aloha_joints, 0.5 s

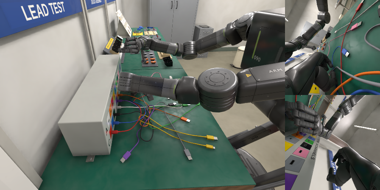R joints 51 39 -28 77 137 -48 -156, 658 -193 207, 90 44 2, -43 87 23, 10, tips 17 29 107, 17 65 108, 6 44 74, -10 40 66, -21 40 60. L joints 80 -5 -80 29 129 -66 -114, 587 -140 4, 22 -43 -88, 55 80 -25, 6, tips 18 -32 106, 18 -62 108, 6 -44 74, -10 -40 66, -22 -39 60. Torso joints 221. Base. Camera 569 512 431, -2 -83 -56, -100 4 -2
[1.396, -0.092, -1.388, 0.508, 2.248, -1.147, -1.986, 0.06, 0.018, -0.032, 0.106, 0.018, -0.062, 0.108, 0.006, -0.044, 0.074, -0.010, -0.040, 0.066, -0.022, -0.039, 0.060, 0.895, 0.686, -0.495, 1.351, 2.389, -0.846, -2.731, 0.11, 0.017, 0.029, 0.107, 0.017, 0.065, 0.108, 0.006, 0.044, 0.074, -0.010, 0.040, 0.066, -0.021, 0.040, 0.060, 0.221, 0.000, 0.000, 0.000]

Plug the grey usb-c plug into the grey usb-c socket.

[1.394, -0.094, -1.386, 0.504, 2.248, -1.149, -1.991, 0.00, 0.018, -0.037, 0.107, 0.019, -0.055, 0.108, 0.006, -0.044, 0.074, -0.010, -0.040, 0.066, -0.021, -0.039, 0.060, 0.895, 0.687, -0.494, 1.351, 2.389, -0.847, -2.731, 0.11, 0.017, 0.029, 0.107, 0.017, 0.064, 0.108, 0.006, 0.044, 0.075, -0.010, 0.040, 0.065, -0.021, 0.040, 0.060, 0.221, 0.000, 0.000, 0.000]
